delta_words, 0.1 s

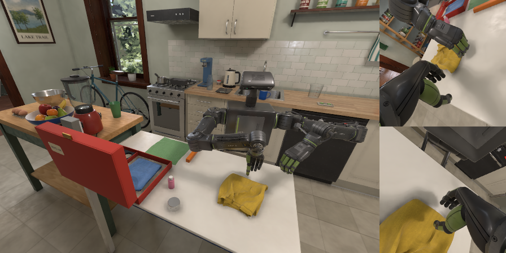R 310 592 679, -11 97 -22, 47 24 85, 46, tips 15 16 125, 21 77 126, 4 77 125, -13 78 122, -28 80 110. L 479 538 640, 0 100 0, 95 0 31, 46, tips 15 -16 124, 21 -77 125, 4 -78 125, -13 -78 122, -28 -80 109. Base. Camera 1469, 0 45 89, 100 -1 0

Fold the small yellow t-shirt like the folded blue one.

R down 7 open 1t500500500i500500500m500500500r500500500l500500500 L right 0 close 1t500500500i500500500m500499499r500500500l500500500 B500500500
